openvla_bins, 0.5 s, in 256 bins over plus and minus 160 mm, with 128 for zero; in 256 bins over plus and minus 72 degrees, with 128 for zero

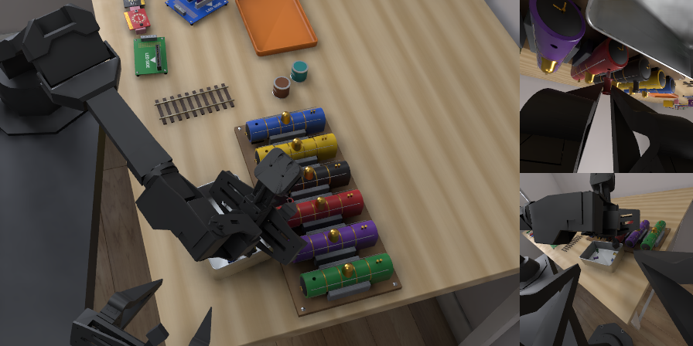R -93 153 698, 41 -48 78, 87 45 -18, 66. L 42 44 883, 51 -17 84, -71 -65 29, 10. Camera 836, 5 -55 -83

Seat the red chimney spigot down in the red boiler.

128 128 128 128 128 128 255 128 134 136 128 128 128 21
